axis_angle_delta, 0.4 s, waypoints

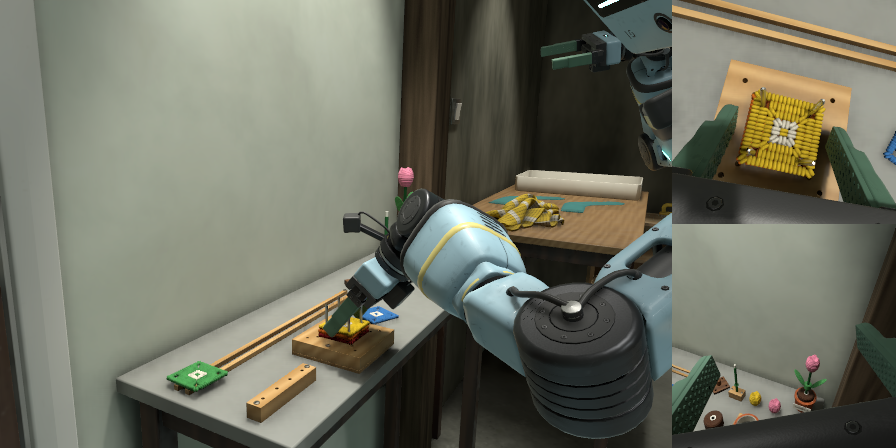R 387 -320 480, 94 29 -17, 33 -90 30, 110. L 577 271 52, 61 -1 -79, -3 -100 -1, 72. Camera 234 955 362, 46 -86 -21, -88 -47 1

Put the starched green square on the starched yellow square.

right position: 0.0 0.0 0.0
left position: 2.2 2.3 6.0; rotation: -0.98 0.13 -0.14 0.1
